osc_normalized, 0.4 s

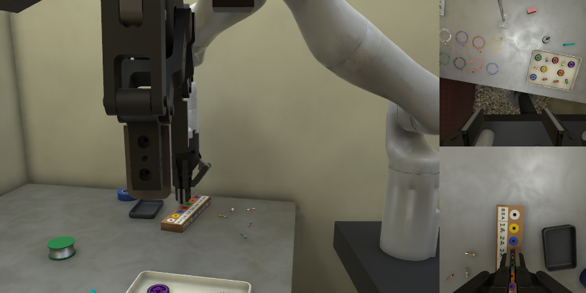R 510 -446 57, 0 0 -100, 97 -26 0, 4. L 454 165 307, 0 0 -100, 0 -100 0, 85. Camera 415 404 368, 1 -97 -23, -100 -1 0

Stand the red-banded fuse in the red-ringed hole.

[-0.008, -0.007, -0.041, 0.045, -0.007, 0.206, 0.90, 0.000, 0.000, 0.000, 0.000, 0.000, 0.000, -1.00]
